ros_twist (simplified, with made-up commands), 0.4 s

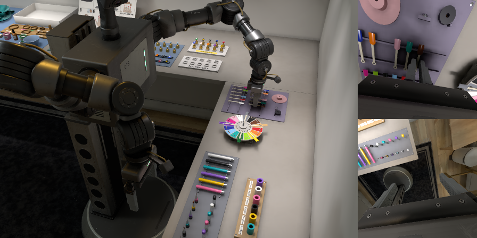R 369 -461 284, 0 0 -100, 0 -100 0, 110. L 539 367 22, 0 0 -100, 3 -100 0, 10. Base. Camera 691 -995 1023, -29 72 -63, 94 34 -3

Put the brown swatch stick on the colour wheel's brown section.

right_twist: {linear: {x: 0.000, y: 0.000, z: 0.000}, angular: {x: 0.00, y: 0.00, z: 0.00}}
right_gripper: {position: 0.110}
left_twist: {linear: {x: 0.000, y: 0.000, z: -0.004}, angular: {x: 0.00, y: 0.00, z: 0.02}}
left_gripper: {position: 0.010}
cmd_vel: {linear: {x: 0.000, y: 0.000}, angular: {z: 0.000}}
